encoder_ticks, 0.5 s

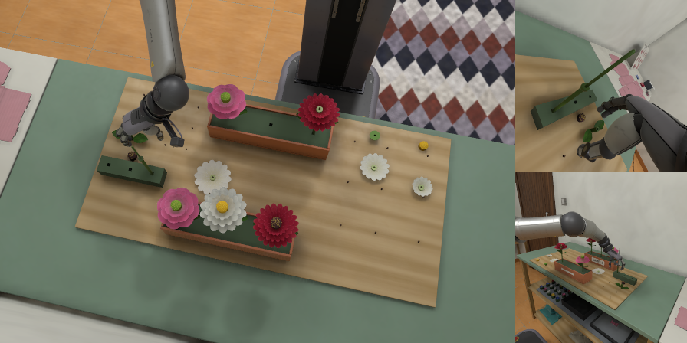R joints 113 59 45 86 -115 -73 105, 543 -421 893, -1 -1 -100, 32 -95 0, 59, tips 13 3 105, 20 76 105, 5 75 106, -8 34 55. Torso joints 766. Base. Camera 886 -65 1859, -31 -8 -95, -21 98 -1
3338,2718,2559,3031,735,1222,3245,59,13,3,105,20,76,105,5,75,106,-8,34,55,766,0,0,2048

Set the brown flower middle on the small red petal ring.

3216,2672,2571,2843,768,1326,3218,60,13,3,104,20,76,106,5,75,106,-8,33,55,766,0,0,2048
